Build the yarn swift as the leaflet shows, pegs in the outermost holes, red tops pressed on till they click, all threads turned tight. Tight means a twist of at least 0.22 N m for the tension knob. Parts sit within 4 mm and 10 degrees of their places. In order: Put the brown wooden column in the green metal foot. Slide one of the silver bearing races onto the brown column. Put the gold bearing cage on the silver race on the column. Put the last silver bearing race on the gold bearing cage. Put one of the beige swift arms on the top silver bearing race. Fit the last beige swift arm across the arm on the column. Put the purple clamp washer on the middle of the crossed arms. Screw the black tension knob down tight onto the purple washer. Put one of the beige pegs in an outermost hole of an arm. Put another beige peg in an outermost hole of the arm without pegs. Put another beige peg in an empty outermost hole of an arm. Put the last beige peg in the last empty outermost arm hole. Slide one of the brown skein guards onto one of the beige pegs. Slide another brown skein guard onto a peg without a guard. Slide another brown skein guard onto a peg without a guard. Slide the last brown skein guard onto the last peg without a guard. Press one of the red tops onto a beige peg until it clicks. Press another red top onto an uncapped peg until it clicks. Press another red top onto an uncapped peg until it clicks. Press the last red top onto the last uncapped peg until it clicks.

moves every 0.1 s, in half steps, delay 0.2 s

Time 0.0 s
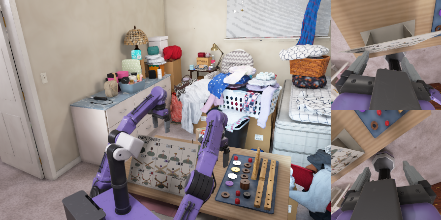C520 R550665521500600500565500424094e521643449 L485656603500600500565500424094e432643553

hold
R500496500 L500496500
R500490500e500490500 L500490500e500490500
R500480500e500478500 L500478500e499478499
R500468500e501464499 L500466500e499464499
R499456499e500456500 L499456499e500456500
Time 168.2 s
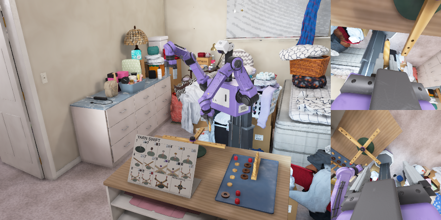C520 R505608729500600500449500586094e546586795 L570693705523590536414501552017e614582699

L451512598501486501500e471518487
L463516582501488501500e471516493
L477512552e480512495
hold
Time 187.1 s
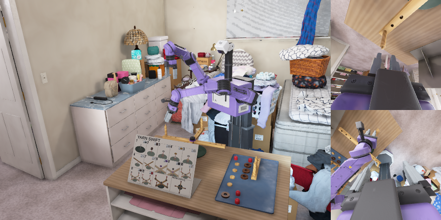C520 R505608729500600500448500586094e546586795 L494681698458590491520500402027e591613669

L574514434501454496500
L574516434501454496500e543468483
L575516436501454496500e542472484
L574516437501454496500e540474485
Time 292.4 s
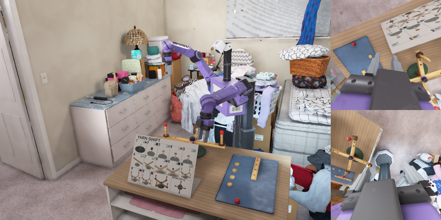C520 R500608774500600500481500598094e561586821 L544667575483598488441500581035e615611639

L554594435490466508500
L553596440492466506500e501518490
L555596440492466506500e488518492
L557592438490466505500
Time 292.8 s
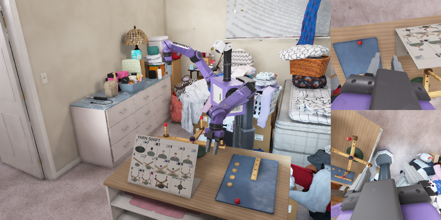C520 R500608773500600500481500598094e561586821 L554683562481596479424500565035e619616636

L557592438489468506500
L558594439489468506500
L561596439489466503500
L560596441489466503500
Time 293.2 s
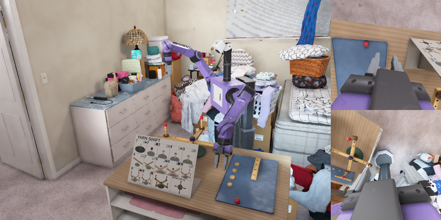C520 R500608774500600500481500598094e561586821 L566703549484593468410500544035e617622634

L558592442489468503500
L553582451490472502500
L546568458493476502500
L529542475494484500500
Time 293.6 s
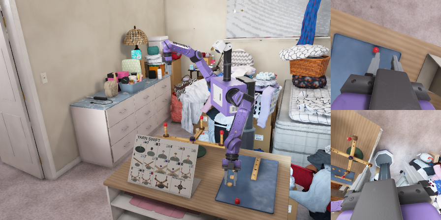C520 R500608773500600500481500598094e561586821 L576718540489591461404500527035e614635630

hold
hold
hold
L500498500
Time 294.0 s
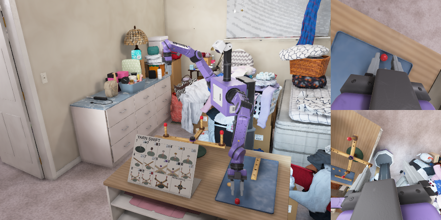C520 R500608773500600500481500598094e561586821 L581726535493590457402500518035e612640630

hold
hold
L504506504
L507514507500500503500
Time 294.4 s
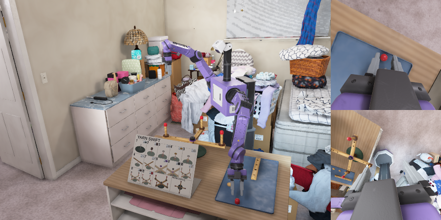C520 R500608773500600500481500598094e561586821 L581726535493590457402501518035e612640630

L506528505
L503538503
L501544501
L500544500
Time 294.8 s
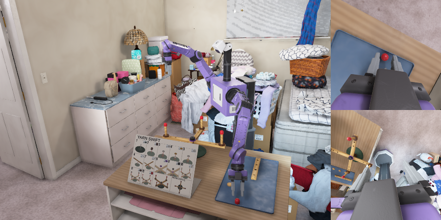C520 R500608774500600500481500598094e561586821 L582729536492590457402499518035e613642630

L499532501
L500516500
hold
hold
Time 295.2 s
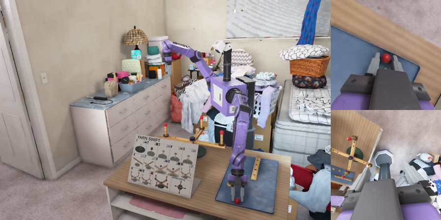C520 R500608773500600500481500598094e561586821 L582736536492590457402499518035e611647630

hold
L499500501500500500477
hold
hold
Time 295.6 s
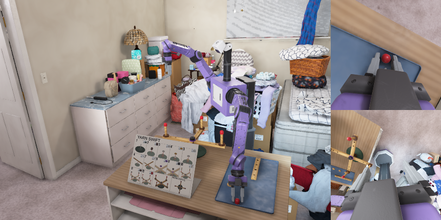C520 R500608773500600500481500598094e561586821 L582736536492590457402499518030e611648630

hold
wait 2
L494488516
L487478535500502500500
L479466559500504500500
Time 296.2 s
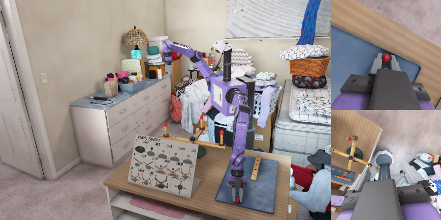C520 R500608773500600500481500598094e561586821 L582736536492590457402499518025e611646630

L475458578501506499500e504398517
L469448591501506499500
L465446598501506499500
L461446602500506500500
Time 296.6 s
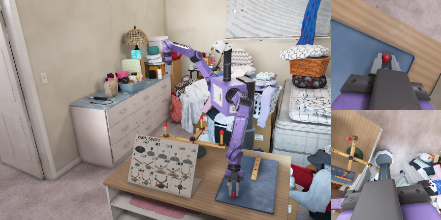C520 R500608773500600500481500598094e561586821 L577730548490590457402499521025e612628632

L456446604501508499500
L451446604501508499500
L445446602501508499500
L441448600500508500500
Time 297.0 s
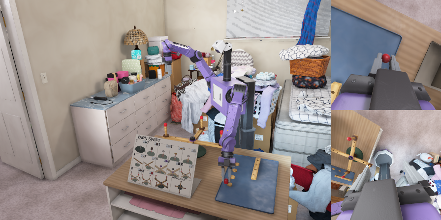C520 R500608773500600500481500598094e561586821 L570720566489590457403500525025e604609643

L438448598503508500500
L434448596503508500500
L431448594501508499500e479454567
L429450592500508500500e479458567
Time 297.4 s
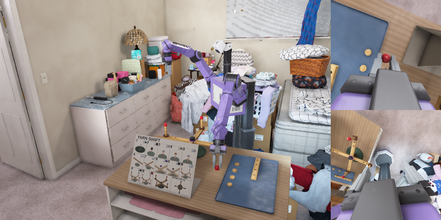C520 R500608773500600500481500598094e561586821 L560710585487590458404499529025e597597657

L426448590500508500500e483464566
L422448588501510499500e486470563
L419448586501510499500
L417448582503508500500
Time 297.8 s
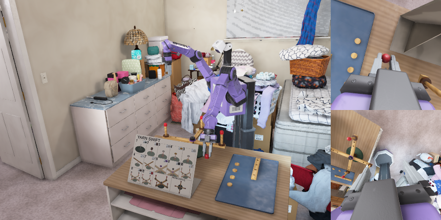C520 R500608774500600500481500598094e561586821 L545698604485590459406500535025e594589670

L417448579501508501500
L414452576500508500500
L410456575500508500500
L413470572500508500500
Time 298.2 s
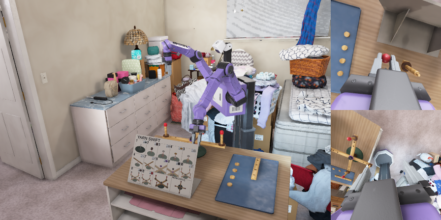C520 R500608773500600500481500598094e561586821 L530689619482590460408500540025e592586680

L421490560501508501500
L441506544
L467508521
L488504508
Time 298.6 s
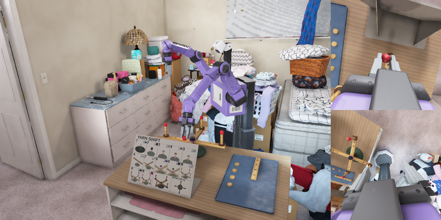C520 R500608774500600500481500598094e561586821 L515685631481590461410500543025e586588686

L499500501
hold
hold
L501506501
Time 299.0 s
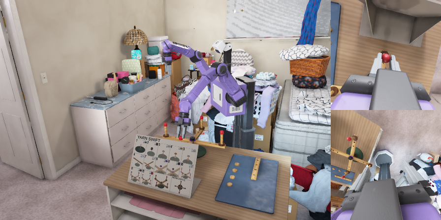C520 R500608773500600500481500598094e561586821 L514686632480590461410499544025e585588686

L500512503
L500516503
L501518501
L501516501
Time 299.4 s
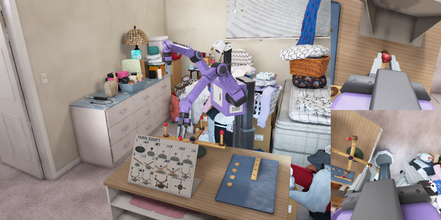C520 R500608773500600500481500598094e561586821 L514688632480590461410499544025e584589686

L500514500
L500508500
hold
L500502500
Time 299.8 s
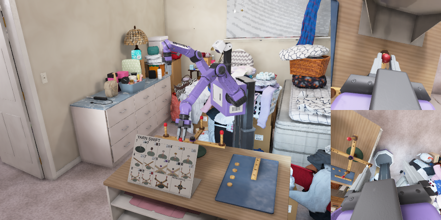C520 R500608774500600500481500598094e561586821 L514690632480590461410499544025e582590687

hold
hold
L500506500
L499512499
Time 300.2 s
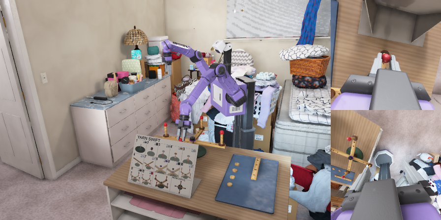C520 R500608773500600500481500598094e561586821 L514691632480590461410499544025e582590686

L499518499
L499518499
L503518500500500497500
L503520500
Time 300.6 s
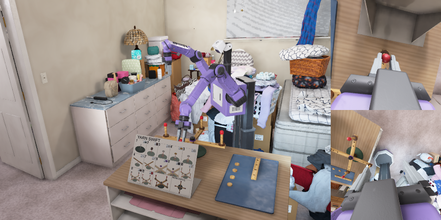C520 R500608774500600500481500598094e561586821 L513692632480590461410499544025e581591687

hold
hold
hold
hold
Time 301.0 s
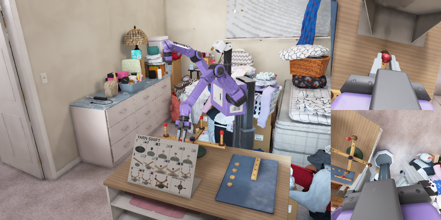C520 R500608774500600500481500598094e561586821 L513692632480589460410500544025e580591687

L501508499
L501500499503500497510
L501498499e509496487
Le508496488
hold
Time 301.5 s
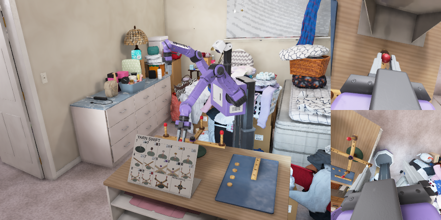C520 R500608774500600500481500598094e561586821 L514693632481590460410500544035e581591686

L501492501500500500520
L500468500
L499440499500500500522
L501416499
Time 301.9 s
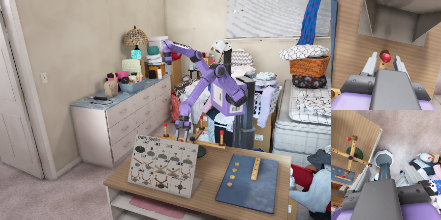C520 R500608774500600500481500598094e561586821 L514691632481590461410500544055e583590686

L503408500500500500518
L501412501
L500424500
L500454500
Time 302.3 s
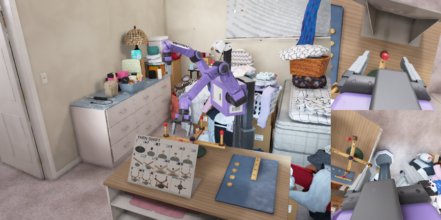C520 R500608773500600500481500598094e561586821 L514676632481590461410500544094e590585686

L500480500
hold
hold
hold
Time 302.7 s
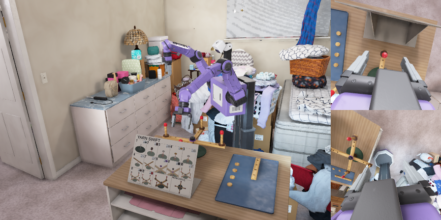C520 R500608774500600500481500598094e561586821 L514668632481590461410500544094e593583687

hold
hold
hold
hold
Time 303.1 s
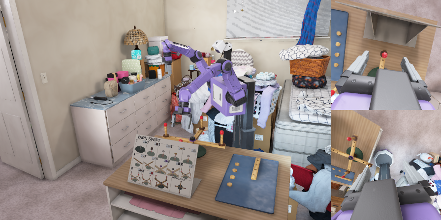C520 R500608774500600500481500598094e561586821 L514668632481590461410500544094e593583687

hold
L500500500
hold
hold
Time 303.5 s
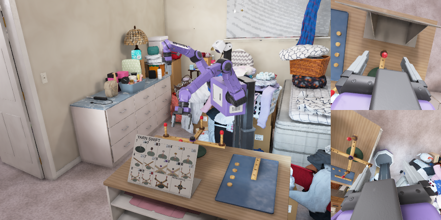C520 R500608773500600500481500598094e561586821 L514668632481590461410500544094e593583687

done
